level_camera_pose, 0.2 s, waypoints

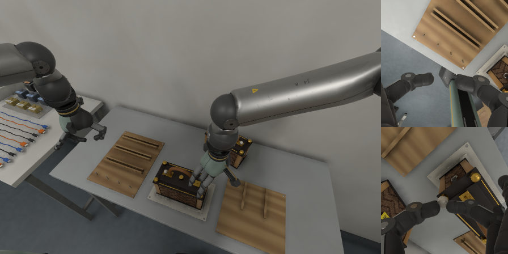R 79 565 273, 0 100 0, -82 0 -57, 7, tips 0 -15 129, 23 77 145, 0 10 130, -23 78 145. L -360 506 385, 0 100 0, 98 0 18, 25, tips 0 22 129, 23 -98 133, 0 -21 131, -23 -103 129. Base. Camera 759, 0 75 66, 100 0 0
R520641318500600500418500443007t500500500i500500500m500500500r500500500 L410627346500600500598500518025t500500500i500500500m500500500r500500500 B500500500

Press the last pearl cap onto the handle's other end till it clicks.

R516641318500600500428500431000t500507496m500489493 L410627346500600500598500518026i500496496
